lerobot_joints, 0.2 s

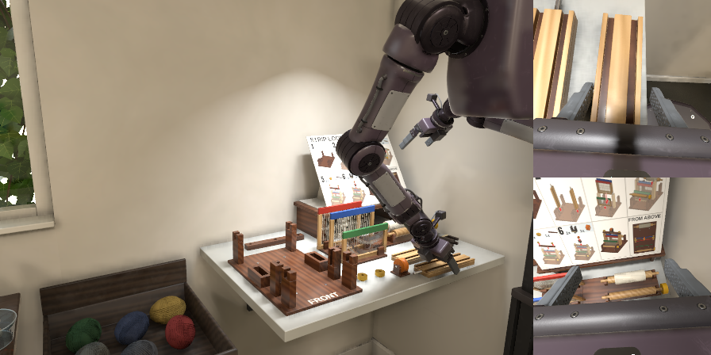R joints 3 21 -19 119 -13 -68 -146, 555 -141 367, 74 8 -67, 14 -99 3, 110. L joints 26 15 -88 64 -14 -8 -154, 329 -104 16, 12 -64 -76, -98 -18 0, 75. Torso joints 931. Base. Camera -598 747 537, 94 -28 -21, -28 -96 0
{"right_j1.pos": 3.3, "right_j2.pos": 21.3, "right_j3.pos": -19.3, "right_j4.pos": 118.9, "right_j5.pos": -13.0, "right_j6.pos": -67.6, "right_j7.pos": -146.3, "right_grip.pos": 100, "left_j1.pos": 25.9, "left_j2.pos": 15.1, "left_j3.pos": -88.3, "left_j4.pos": 63.6, "left_j5.pos": -14.4, "left_j6.pos": -7.7, "left_j7.pos": -154.4, "left_grip.pos": 68, "t1.pos": 930.9, "forward.pos": 0.0, "left.pos": 0.0, "turn_left.pos": 0.0}

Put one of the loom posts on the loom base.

{"right_j1.pos": 3.4, "right_j2.pos": 21.2, "right_j3.pos": -19.3, "right_j4.pos": 118.7, "right_j5.pos": -13.0, "right_j6.pos": -67.7, "right_j7.pos": -146.3, "right_grip.pos": 100, "left_j1.pos": 26.0, "left_j2.pos": 15.0, "left_j3.pos": -88.3, "left_j4.pos": 63.3, "left_j5.pos": -14.5, "left_j6.pos": -7.5, "left_j7.pos": -154.4, "left_grip.pos": 32, "t1.pos": 930.8, "forward.pos": 0.0, "left.pos": 0.0, "turn_left.pos": 0.0}
